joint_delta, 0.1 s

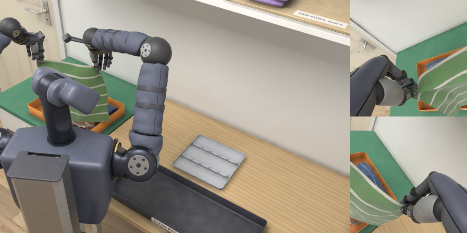R joints 147 6 -128 90 112 -53 74, 559 24 354, 5 7 -100, 100 -1 5, 0, tips 16 42 125, 22 50 126, 7 49 127, -12 47 121, -28 50 109. L joints 95 53 -60 97 74 -90 32, 582 270 354, 5 -1 -100, -99 15 -5, 0, tips 16 -42 125, 23 -52 126, 7 -47 125, -13 -47 122, -28 -49 109. Torso joints 620. Camera -751 -356 1183, 78 3 -62, 8 -100 5

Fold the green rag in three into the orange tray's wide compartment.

R500500500500500500499500t504533483i496481491m498489494r500500500l500500500 L500500500500500500501501t503467483i495522490m498509495r500500500l500500500
